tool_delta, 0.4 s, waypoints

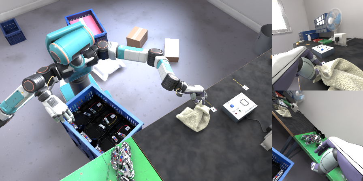R -349 900 503, 19 97 -18, 73 -26 -64, 30, tips 15 25 122, 23 70 123, 7 70 123, -9 31 79, -18 32 71. L 320 1021 650, 42 80 -42, -90 31 -31, 1, tips 10 -39 122, 23 -51 120, 7 -57 123, -8 -29 64, -17 -31 57. Camera 1819, -3 81 59, 100 4 0

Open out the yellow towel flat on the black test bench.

R500500500500500500499t500499499i500499500m500500500r500500499l501501500 L513544486475489543499t507478490i498509497m499512494r500500499l500500501
